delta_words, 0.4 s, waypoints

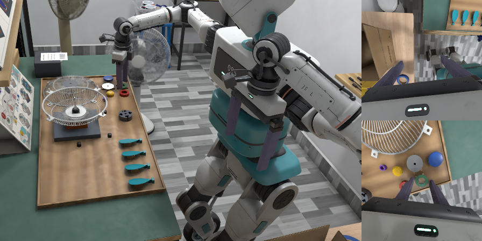R -172 832 1420, 0 100 0, 22 0 98, 54. L 218 558 696, 0 100 0, -45 0 89, 128. Base. Camera 865, 6 58 81, 99 -10 0

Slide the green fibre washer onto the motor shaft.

R down 5 tipaway 0 B500500500
